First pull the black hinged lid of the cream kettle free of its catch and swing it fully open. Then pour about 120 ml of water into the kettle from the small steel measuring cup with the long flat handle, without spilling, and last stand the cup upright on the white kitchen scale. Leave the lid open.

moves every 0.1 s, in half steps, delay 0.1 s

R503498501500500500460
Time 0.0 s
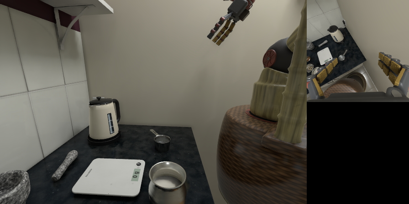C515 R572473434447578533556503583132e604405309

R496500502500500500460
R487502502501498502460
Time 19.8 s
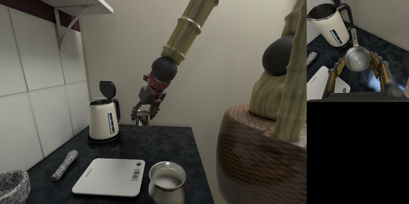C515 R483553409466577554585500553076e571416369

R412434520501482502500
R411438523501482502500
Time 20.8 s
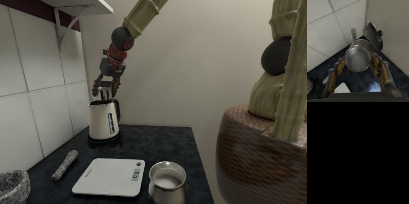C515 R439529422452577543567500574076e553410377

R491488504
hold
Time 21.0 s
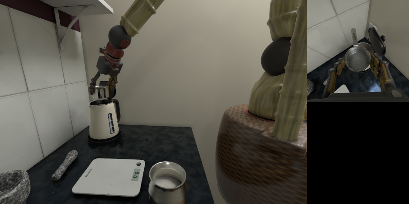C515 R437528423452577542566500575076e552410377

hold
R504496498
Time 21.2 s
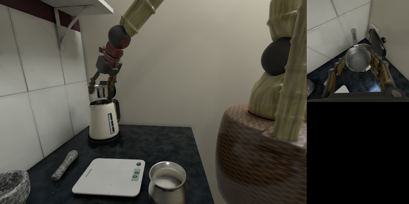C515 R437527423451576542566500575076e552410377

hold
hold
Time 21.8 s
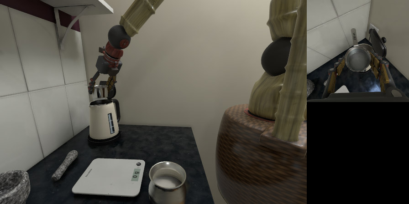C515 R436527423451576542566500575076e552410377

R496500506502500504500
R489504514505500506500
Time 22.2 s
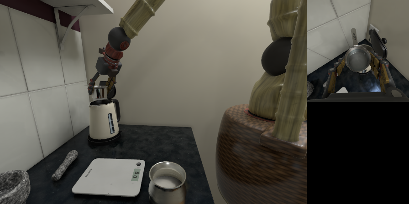C515 R435528424450575543566500575076e551412378

R465518537512502516500e468554511
R463516538516500519500
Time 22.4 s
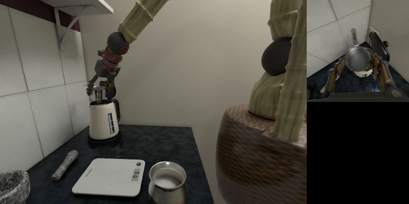C515 R431530428447571546566500575076e550417378

R467512534517500521500
R479502526518502523500
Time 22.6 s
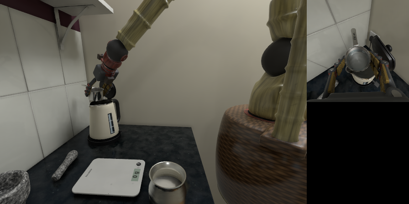C515 R425534433442564551566500575076e547426380

R490494516518502523500
R496492506517502521500e498550496
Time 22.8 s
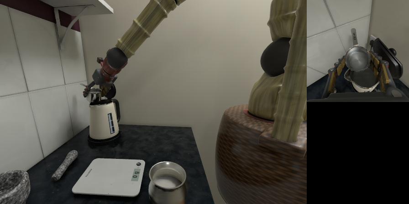C515 R423534435438556555567501575076e549432379

R501490502516500519500
R503494501512500516500
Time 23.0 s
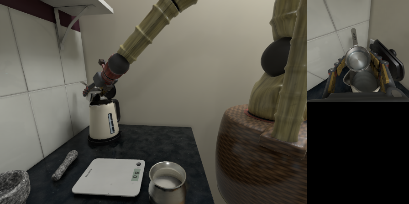C515 R422534436434548558567501574076e549436378

R503490501512502516500
R504492500511502514500
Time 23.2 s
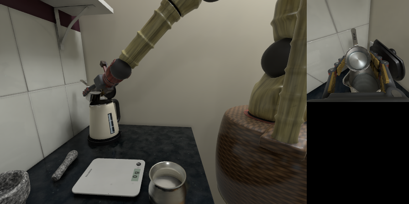C515 R422533436432543560567502575076e550438378

R506494499511500514500
R506492499511500514500
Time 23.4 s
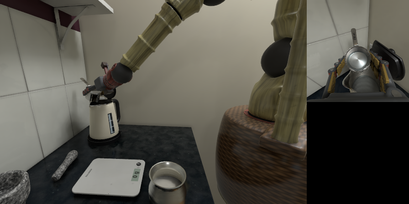C515 R422533436430535562567502574076e551442377

R506492499511502514500
R504492500511502514500
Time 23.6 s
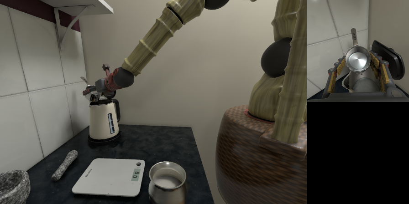C515 R422533436428529564567503574076e551445377

R505496497513500514500e482526500
R505496497513500514500
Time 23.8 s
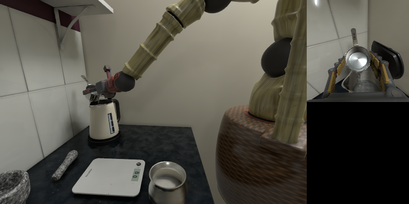C515 R422532436428524565567503574076e551446377

R506496499512502516500e478528500
R506494499512502516500
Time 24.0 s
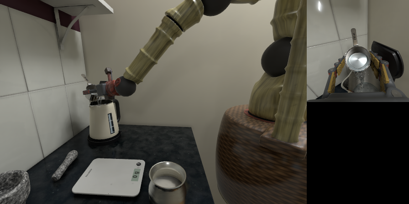C515 R423532435427517566567502574076e549448377

R505496497515500517500
R505494497516500519500
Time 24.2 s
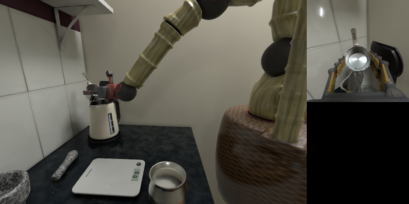C515 R423532435426510567567503574076e548451377

R508498498516502519500
R508496498516502519500
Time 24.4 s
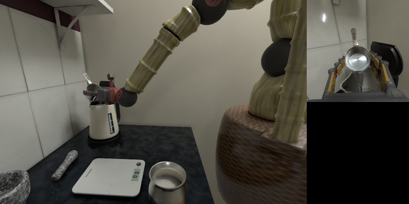C515 R423532435426499567567504574076e545457377

R508498498519502520500
R508496498519502520500
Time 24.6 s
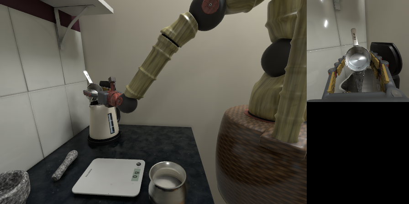C515 R423532435426492567567504574076e544460377

R509496496519500520500
R509494496516500519500
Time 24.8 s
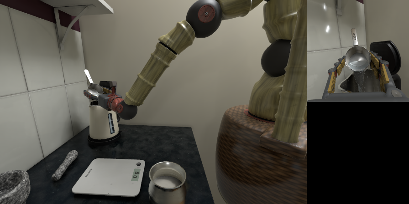C515 R424532435428480567568503574076e541468377

R509496496515502517500
R507494497511502513500
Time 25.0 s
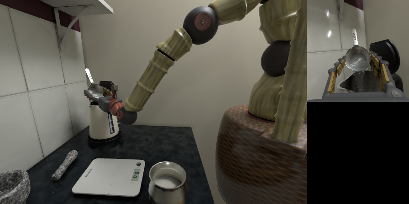C515 R424532434430472565567504574076e539472378

R505496497506500508500
R504492500
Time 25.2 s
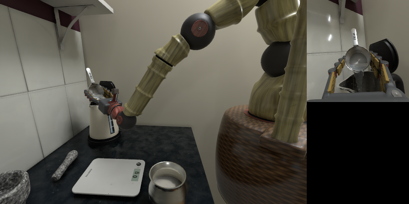C515 R425533434431467565568504574076e539474378

R504494500500500500500
R503494501496500497500
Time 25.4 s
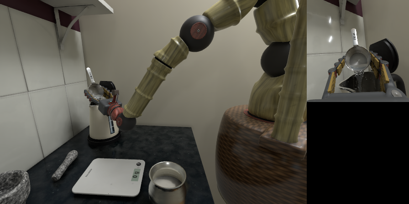C515 R425532434432466564567504574076e538474378

R501496502494500492500
R501496502489498486500
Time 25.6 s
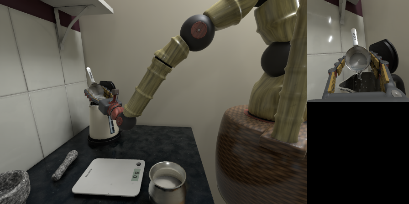C515 R425532434431467565567504574076e539474378

R499494503481498480500
R501492502476498474500
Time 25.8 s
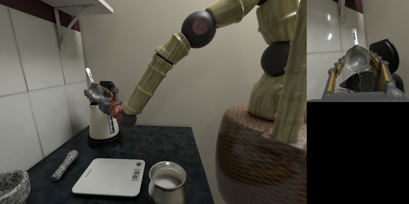C515 R424532434429475566567504574076e541467377

R502490499474500470500
R504488498474498470500
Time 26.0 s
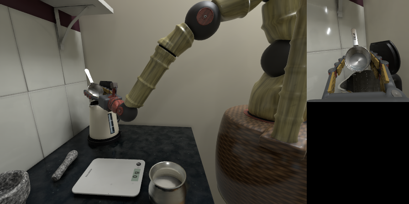C515 R424532435427488567567503574076e545459377

R505486496474498470500
R508486494474498470500
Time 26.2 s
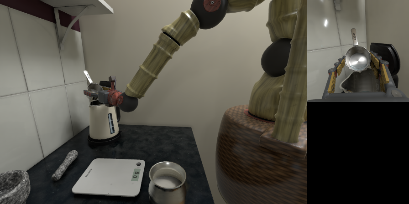C515 R424531434426503567567503574076e548451376

R513486489474498468500
R516486488474498470500
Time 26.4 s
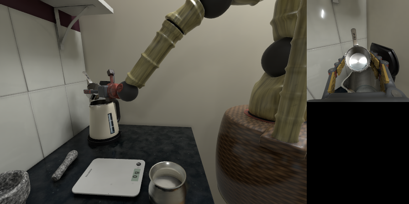C515 R425530434427517566567502574076e552444376

R517486485477498476500
R515488486481500480500
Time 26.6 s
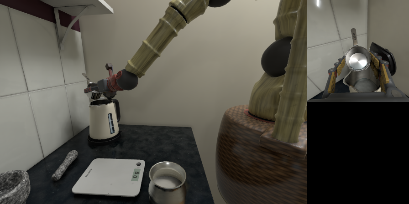C515 R427529432429531563567502574076e554437375

R513490489489500486500
R508492494494500492500
